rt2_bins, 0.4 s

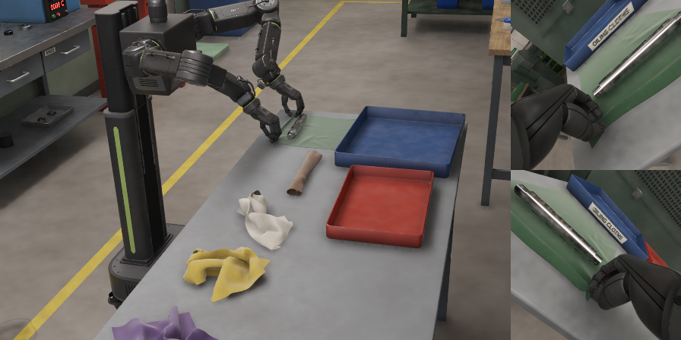R 474 -110 831, 4 0 -100, 100 0 4, 0, tips 13 40 99, 18 49 104, 4 48 103, -10 50 102, -23 51 92. L 489 117 832, 3 0 -100, -100 1 -3, 8, tips 13 -31 103, 18 -52 104, 4 -52 105, -11 -52 102, -24 -53 92. Base. Camera 1132 -2222 1757, -29 86 -43, 95 30 -5

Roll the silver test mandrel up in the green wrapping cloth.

0 130 128 128 128 128 128 255 127 127 130 128 127 128 128 127 128 128 126 128 128 125 128 130 128 128 128 128 128 255 132 99 111 127 144 121 128 138 124 128 131 128 128 131 128 128 128 128
